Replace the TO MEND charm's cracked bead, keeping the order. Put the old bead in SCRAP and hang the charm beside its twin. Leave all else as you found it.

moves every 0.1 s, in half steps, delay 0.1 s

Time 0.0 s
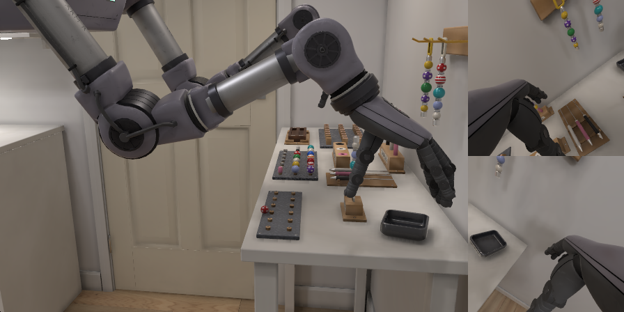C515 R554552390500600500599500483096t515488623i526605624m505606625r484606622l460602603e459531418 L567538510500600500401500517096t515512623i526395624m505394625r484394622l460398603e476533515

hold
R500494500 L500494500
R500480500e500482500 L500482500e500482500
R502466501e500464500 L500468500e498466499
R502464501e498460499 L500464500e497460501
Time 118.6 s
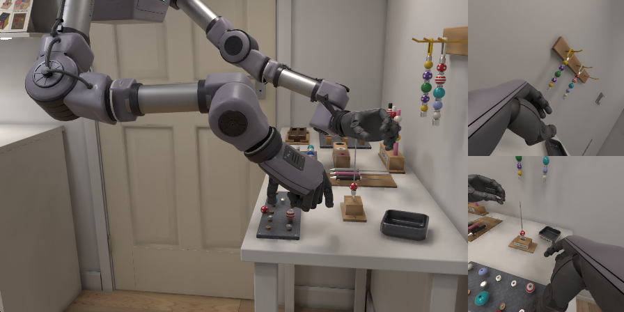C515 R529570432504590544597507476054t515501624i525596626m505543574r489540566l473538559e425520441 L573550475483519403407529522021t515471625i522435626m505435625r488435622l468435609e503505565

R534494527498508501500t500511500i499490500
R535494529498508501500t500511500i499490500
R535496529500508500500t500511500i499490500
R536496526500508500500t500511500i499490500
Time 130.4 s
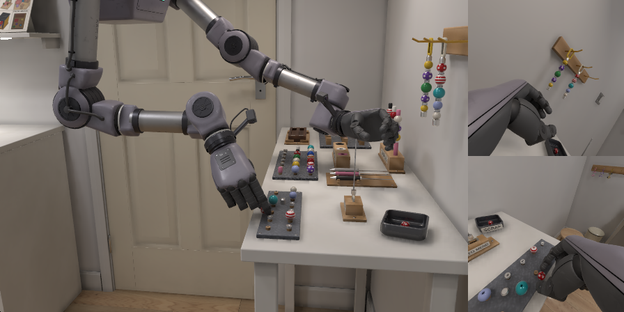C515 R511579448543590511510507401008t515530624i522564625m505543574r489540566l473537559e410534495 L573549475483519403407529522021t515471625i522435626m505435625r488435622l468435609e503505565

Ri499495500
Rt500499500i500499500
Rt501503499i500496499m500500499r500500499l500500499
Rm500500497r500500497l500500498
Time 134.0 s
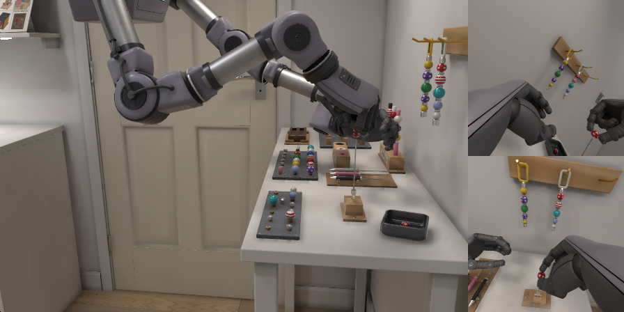C515 R556542450512590542591507459002t515535624i522560626m505543569r488541561l473539555e455527462 L573550475483519403407529522021t515471625i522435626m505435625r488435622l468435609e503505565

hold
R500502500
R499504498
R499506498
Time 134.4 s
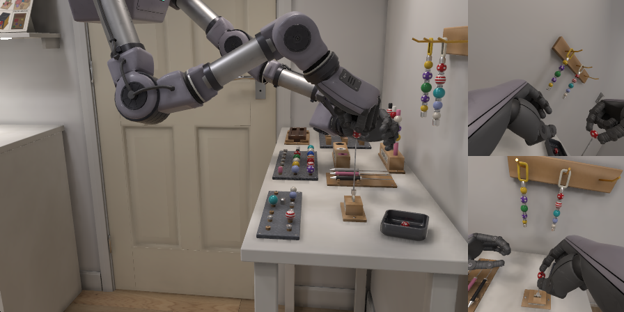C515 R556543449512590542591507459002t515535624i522560626m505543569r488541561l473539555e454527462 L573549475483519403407529522021t515471625i522435626m505435625r488435622l468435609e503505565

R499508498
R500514500
R500520500t500504499m500500499r500500499l500500499
R500528500
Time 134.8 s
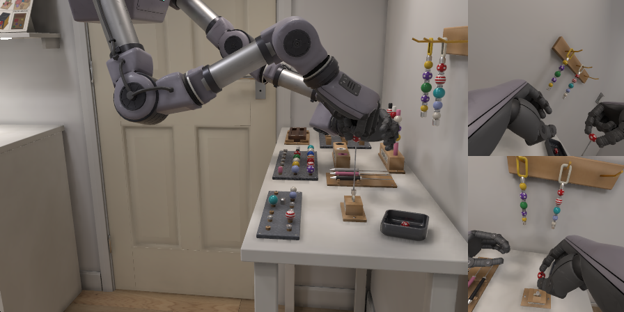C515 R556546449512590542591507459002t515535624i522560626m505543569r488541561l473539555e454527462 L573549475483519403407529522021t515471625i522435626m505435625r488435622l468435609e503505565

R500536500
R500546500
R498556501
R498558501
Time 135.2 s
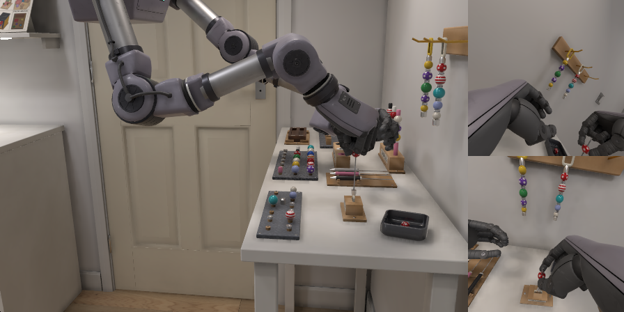C515 R556555449512590542591507459002t514535624i522560626m505543568r488541560l473539555e452528464 L573549475483519403407529522021t515471625i522435626m505435625r488435622l468435609e503505565

R500556500
R500550500
R500542500
R500532500
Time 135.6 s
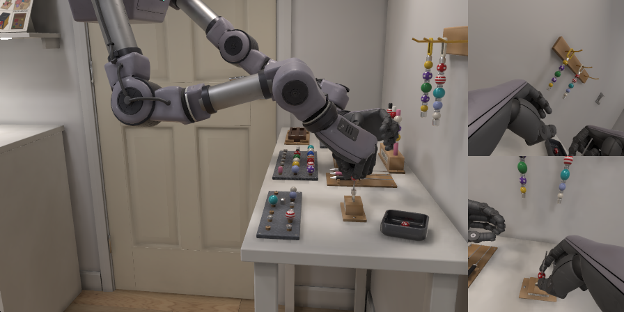C515 R556566449512590542591507459002t514535624i522560626m505543568r488541560l473539555e451529466 L573550475483519403407529522021t515471625i522435626m505435625r488435622l468435609e503505565

R500522500
R499512498
hold
hold
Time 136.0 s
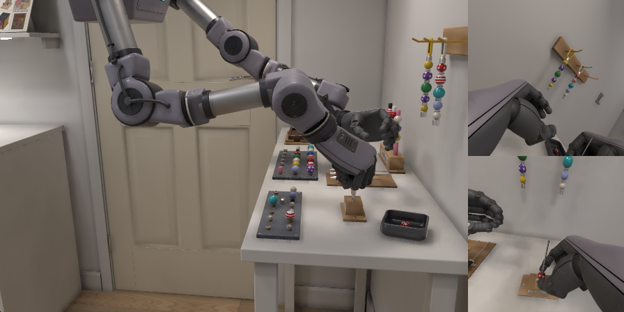C515 R556569449512590542591507459002t514535624i522560626m505543568r488541560l473539555e451529467 L573549475483519403407529522021t515471625i522435626m505435625r488435622l468435609e503505565

hold
Rt501502499i500498499
Rt500499500i500499500
Ri500501500
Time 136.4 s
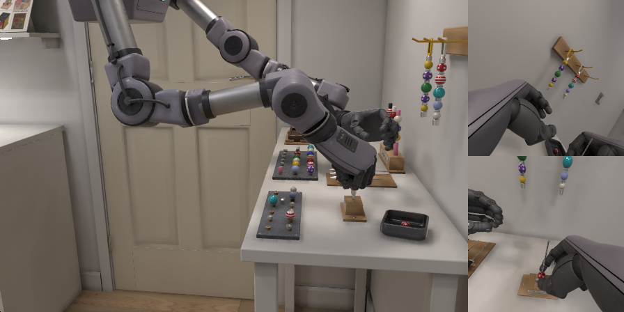C515 R556569449512590542591507459003t514534624i522560626m505543568r488541560l473539555e451529467 L573550475483519403407529522021t515471625i522435626m505435625r488435622l468435609e503505565

Ri500501500
Rt500499500i500501500
Ri500502500
Rt500496500i500504500
Ri500503500m500500501r500500501l500500501
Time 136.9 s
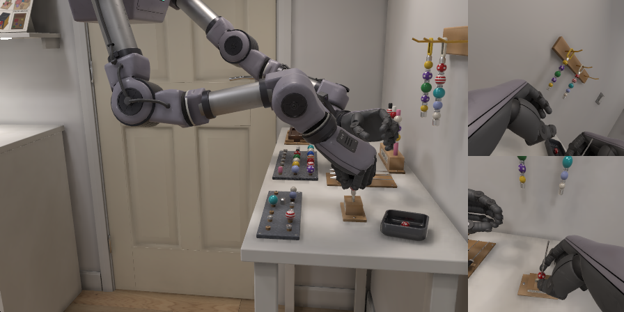C515 R556569449512590542591507459005t514533624i522562626m505543568r488541560l473539555e451530467 L573550475483519403407529522021t515471625i522435626m505435625r488435622l468435609e503505565

Rt501497500i500501500m500500504r500499503l500499503
Rm500500505r500499504l500499504
R500500496m500500504r500499504
R498498483l500500502
